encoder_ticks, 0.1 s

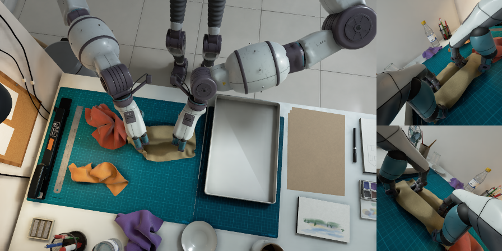R joints 38 34 -41 102 28 -60 24, 670 -122 25, 1 5 -100, 94 34 2, 42, tips 23 29 153, 30 92 155, 6 90 154. L joints 71 37 -89 103 21 -60 74, 656 27 27, 1 -4 -100, -98 18 -2, 44, tips 23 -25 153, 30 -90 155, 6 -89 154. Torso joints 529. Base. Camera 924 78 1038, -29 -3 -96, -14 99 1
2477,2437,1585,3209,2363,1368,2323,42,23,29,153,30,92,155,6,90,154,2852,2466,1033,3223,2287,1366,2893,44,23,-25,153,30,-90,155,6,-89,154,529,0,0,2048

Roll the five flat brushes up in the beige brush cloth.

2478,2437,1585,3208,2364,1368,2322,26,22,32,153,30,87,154,6,89,154,2851,2467,1033,3223,2285,1368,2893,29,22,-29,153,30,-86,154,6,-89,154,529,0,0,2048
